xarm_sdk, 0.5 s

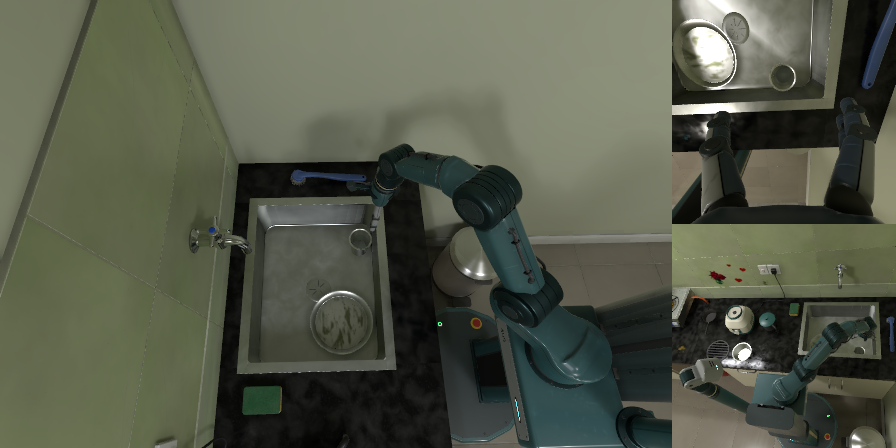R 434 -395 321, 17 0 -99, 0 -100 0, 106, tips 0 -64 122, 10 62 123, -10 62 123. Camera 549 63 1256, -2 -40 -92, -100 2 1
arm.set_servo_cartesian([434.1, -395.3, 320.9, -179.8, -9.8, -0.2])
arm.set_gripper_position(850)
arm.move_thumb(0.0, -63.5, 122.3)
arm.move_index(9.7, 62.5, 123.2)
arm.move_middle(-9.7, 62.5, 123.2)

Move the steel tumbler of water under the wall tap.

arm.set_servo_cartesian([433.8, -395.1, 276.2, -179.8, -9.8, -0.2])
arm.move_thumb(0.0, -63.4, 122.3)
arm.move_index(9.7, 62.3, 123.3)
arm.move_middle(-9.7, 62.3, 123.3)
